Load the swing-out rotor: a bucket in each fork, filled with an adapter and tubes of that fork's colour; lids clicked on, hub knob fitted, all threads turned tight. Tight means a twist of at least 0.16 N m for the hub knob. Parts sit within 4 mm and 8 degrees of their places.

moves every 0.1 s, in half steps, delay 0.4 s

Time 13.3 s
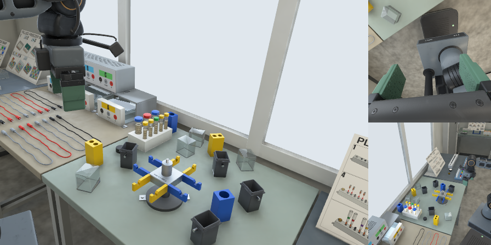C525 R450553378500600501555500417094e405521307

hold
R500496500
R500484500e500484500
R500468500e500466500
R500454500e500456500
R500448500e501456502
R500448500e501456502
R500454500e500456500
R500458500e500456500
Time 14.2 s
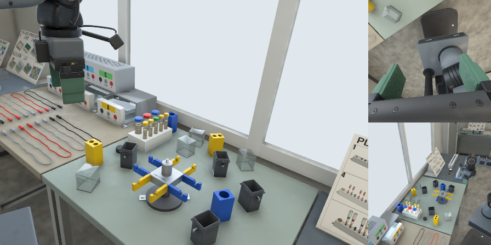C525 R450547378500600501555500417094e405515307

R500460500e500456500
R500458500e500456500
R500460500e500456500
R500468500e499458498
R500484500e499474498
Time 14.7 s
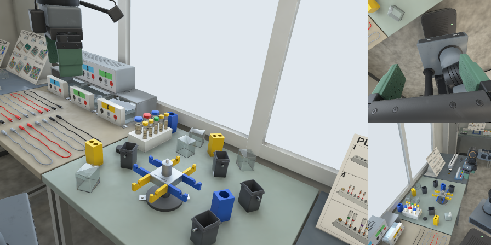C525 R450535378500600500555500417094e406503308

hold
hold
hold
hold
hold
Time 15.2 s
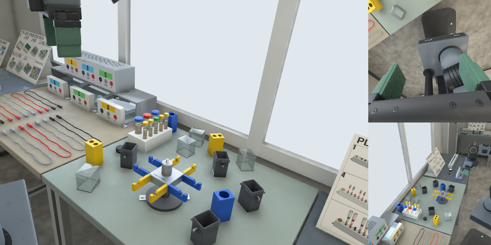C525 R450528378500600501555500417094e405495307

B501500493
B504500478
R502500499 B507500458
B510499443
R504500498 B512499435
B512499435
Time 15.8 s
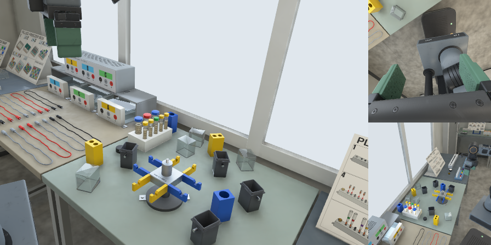C525 R452528377500600501553500415094e406495308

B511499441
B508500452
B506500469
B504500487
R496500502 B510500498
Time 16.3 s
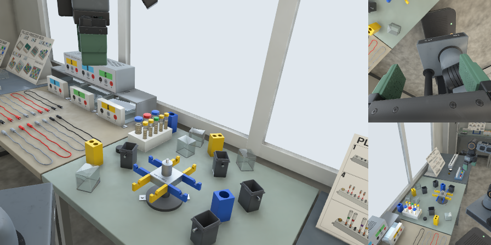C525 R469528368500600500533500406094e408495311

R499500503 B523500502
B539500501
B550500500
B553500500
B550500500
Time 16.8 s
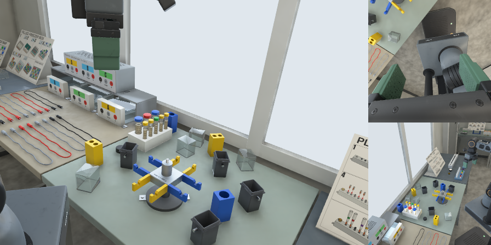C525 R476528366501600501528500404094e413495312

B540500500
B525500500
B509500502
B500500508
B499500519
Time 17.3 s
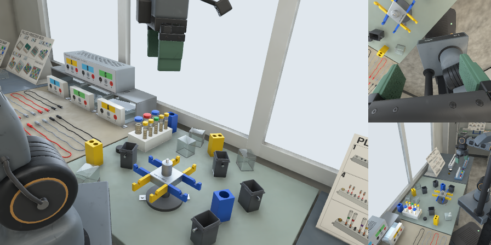C525 R502528374500600500528500404094e438495319

B500500531
B500500542
B500500551
B500500560
R501500502 B500500567
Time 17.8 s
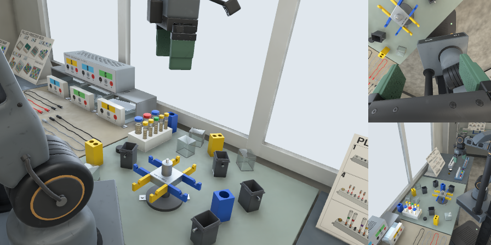C525 R501528378500600500534500406094e440495320

B500500573
B500500578
B500500581
B500500582
B500500581
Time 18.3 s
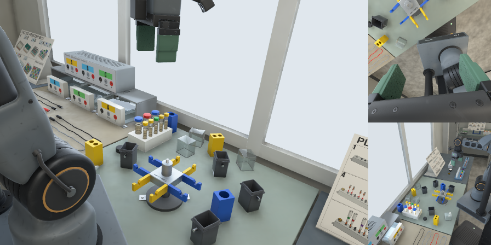C525 R489528389500600500553500415094e443495320

B500500579
B500500576
B500500570
B500500564
B500500555
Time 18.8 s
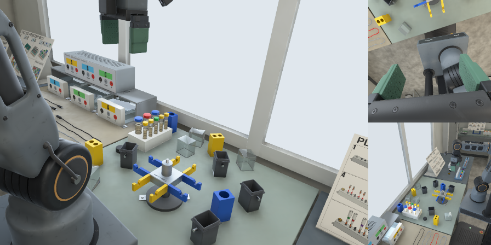C525 R470528400500600500575500434094e446495320

B500500546
B500500535
B500500524
R502500499 B500500513
hold
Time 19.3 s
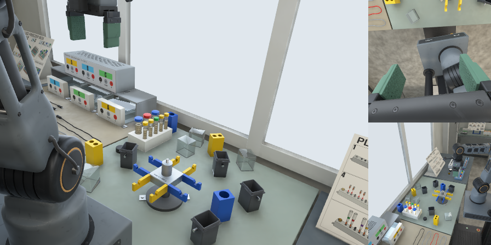C525 R454528405500600500588500452094e448495321

hold
hold
R502512506500500500476 B500500500
R504526516500498500500
R509552529500496500500
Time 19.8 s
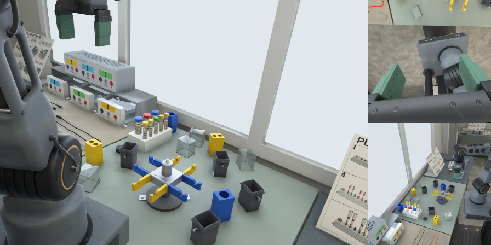C525 R451528405500600500590500457094e448495321

R513574542500494500500
R517596552500492500500
R520608559500490500500
R519614562500490500500
R519614562502490499500
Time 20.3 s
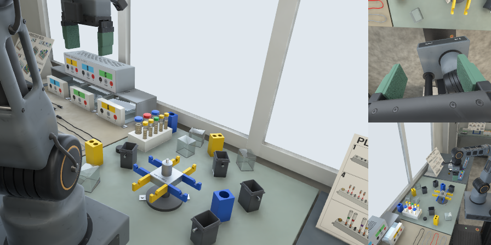C525 R452539411500600500591500459078e448494326

R519614562502490499500
R521612563502490499500
R519612563500490500500
R519614563500490500500
R519614563502490499500
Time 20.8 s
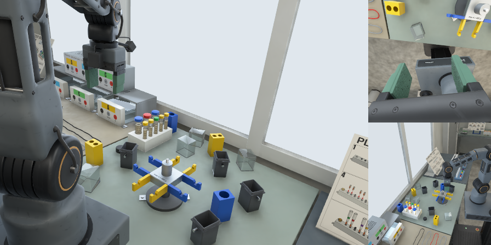C525 R457568427500600500595500467070e450492346

R519612563503490501500
R518606560503490501500
R518598555502492499500
R515582548502494499500
R511566539502494499500
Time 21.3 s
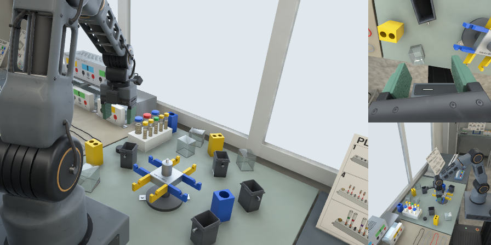C525 R462598443500600499597500476070e454499375

R509544527
R506526515
R503510507
hold
hold
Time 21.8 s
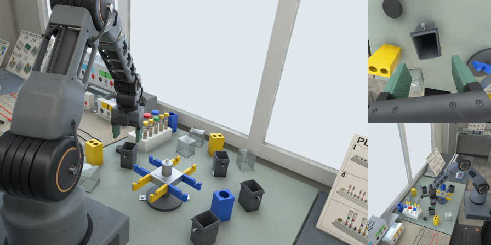C525 R466619454500600500598500482070e457510393

hold
R498512505
R498524512
R498538512
R499544509500498500486
R500538504
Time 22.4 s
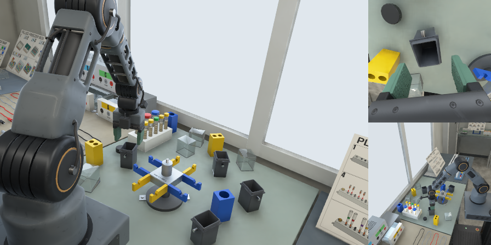C525 R466621455500600500598500482070e458511395

R501526502
R500512500
hold
hold
R500500500500500500485
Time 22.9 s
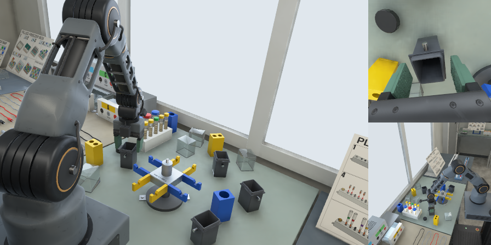C525 R466631457500600500599500483056e458517400

hold
hold
hold
hold
hold
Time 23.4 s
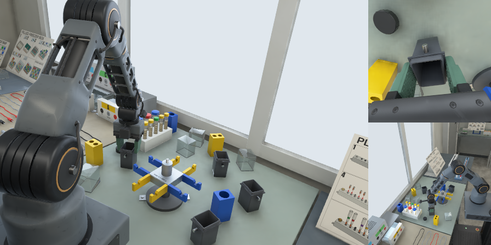C525 R466631457500600500598500483051e458517401

R500486500
R503468497500502500500
R513444479500510500500
R525424462500518500500
R539410443500528500500
R549408428500534500500
R553420422500536500500
R551440423498536501500
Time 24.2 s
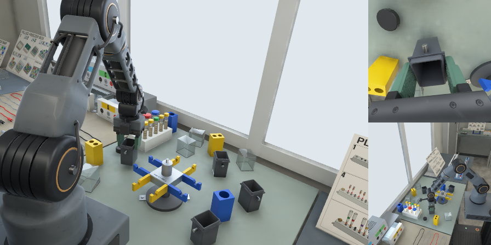C525 R468620453500600500597500476051e459510393

R546466432498534501500
R538484446500528500500
R525494462499518498500
R514498477499510498500
R507500491
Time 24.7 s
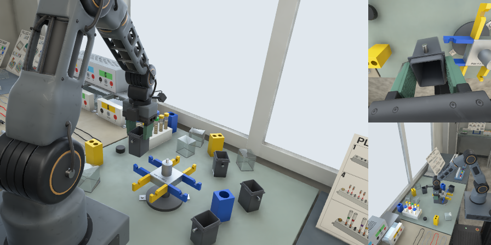C525 R481602434499600501585501447051e460498372

R503500497500502500500
hold
hold
R501508502
R503516501498502501500
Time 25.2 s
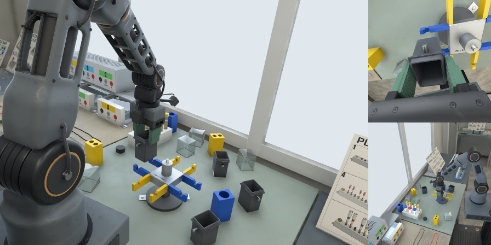C525 R485601429500600501580500440051e460497368

R503524501
R500528500
R500534500
R500538500
R500548500
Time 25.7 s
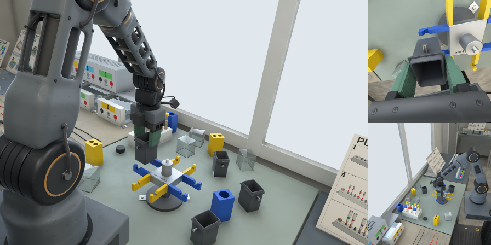C525 R486605429500600500579500439051e461498370

R500554500
R500548500
R500536500
R499526498
R499518498
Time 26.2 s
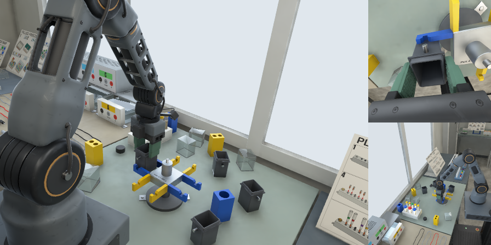C525 R486617429500600500579500439051e464502378

R499510498
hold
hold
R500500500
hold
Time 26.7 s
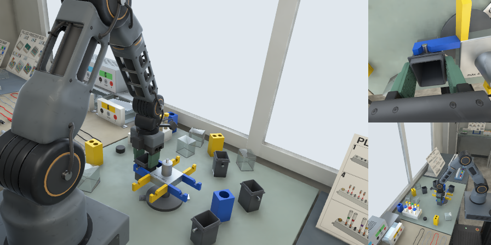C525 R485623429500600500579500439051e466504382

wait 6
R500500500500500500511
hold
hold
hold
hold
hold
R500498500
R500486500
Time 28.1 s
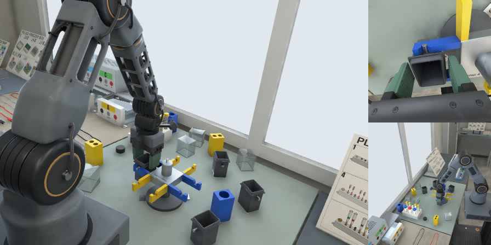C525 R485623429500600500579500439062e466504382

R502472499
R507458501501498502500
R517452506501494502508
R541466516500486500500
R567486527500480500500
R593504538500472500500
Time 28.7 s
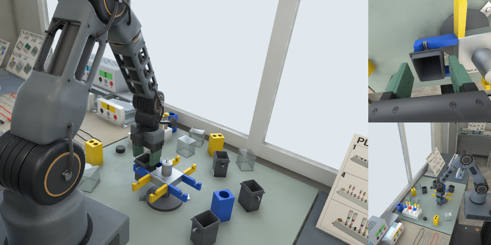C525 R486618429499600500579500439062e465502379

R611512543500466500500
R620516544499464498500
R622516545501462497500
R622516545502462499500
R618516545502464499500
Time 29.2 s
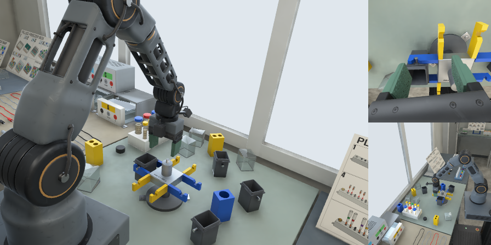C525 R505614436499600500590501457070e474507382

R610516542502466499500
R595514537501470497500
R577510529499476498500
R559508523500482500500
R542506518502488499500
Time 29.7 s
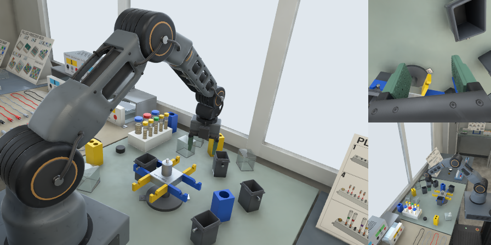C525 R539619449499600500600501491070e490524391

R523504510502494499500
R510500504
hold
R500500500
hold
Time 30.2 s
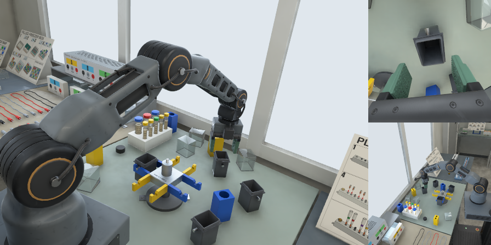C525 R550621453499600501600501504070e498537395

R499502503
R499512507
R497526510
R497538510
R499542509499498498486
R500536504
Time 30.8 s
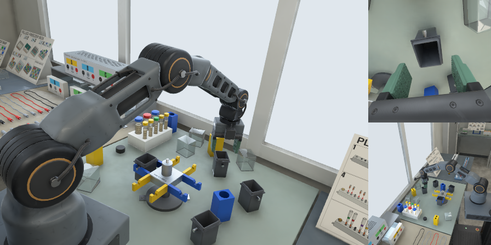C525 R550622454499600501600501504070e498538395

R501524502500500500500
R500512500
hold
hold
hold
